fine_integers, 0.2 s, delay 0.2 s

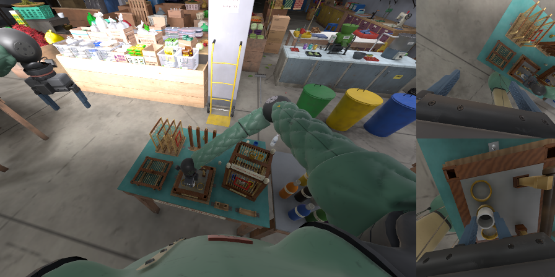R 519 52 822, 0 0 -100, 95 -30 0, 35. L 675 492 1339, 0 0 -100, 0 -100 0, 110. Base. Head -7 49. Camera 142 -3 1681, 65 -8 -76, -12 -99 0
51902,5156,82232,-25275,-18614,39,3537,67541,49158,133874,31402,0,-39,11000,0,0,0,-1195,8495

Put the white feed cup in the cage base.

51940,5189,81683,-25279,-18620,26,2545,67533,49170,133874,31410,2,-23,11000,18,-18,0,-1169,8488
